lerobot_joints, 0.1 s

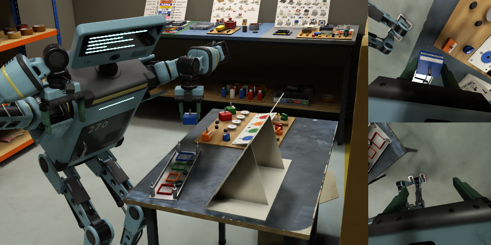R joints 168 69 -88 123 -52 115 -117, 342 -323 278, 0 0 -100, 0 -100 0, 110. L joints 151 62 -95 140 -69 93 23, 345 238 130, 0 1 -100, 82 57 0, 55. Torso joints 264. Base. Camera 1480 -999 776, -64 67 -37, 74 67 -4
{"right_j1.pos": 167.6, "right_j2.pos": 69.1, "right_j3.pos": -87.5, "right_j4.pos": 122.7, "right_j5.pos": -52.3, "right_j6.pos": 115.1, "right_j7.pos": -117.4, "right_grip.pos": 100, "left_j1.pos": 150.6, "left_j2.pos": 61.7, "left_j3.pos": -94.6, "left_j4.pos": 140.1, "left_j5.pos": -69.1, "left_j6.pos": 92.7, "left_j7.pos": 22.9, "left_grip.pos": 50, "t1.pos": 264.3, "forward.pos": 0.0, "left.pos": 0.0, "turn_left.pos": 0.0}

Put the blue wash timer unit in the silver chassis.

{"right_j1.pos": 167.6, "right_j2.pos": 69.2, "right_j3.pos": -87.5, "right_j4.pos": 122.7, "right_j5.pos": -52.3, "right_j6.pos": 115.0, "right_j7.pos": -117.5, "right_grip.pos": 100, "left_j1.pos": 151.2, "left_j2.pos": 56.3, "left_j3.pos": -95.7, "left_j4.pos": 138.0, "left_j5.pos": -68.9, "left_j6.pos": 90.4, "left_j7.pos": 43.2, "left_grip.pos": 41, "t1.pos": 264.7, "forward.pos": 0.0, "left.pos": -0.1, "turn_left.pos": 0.0}
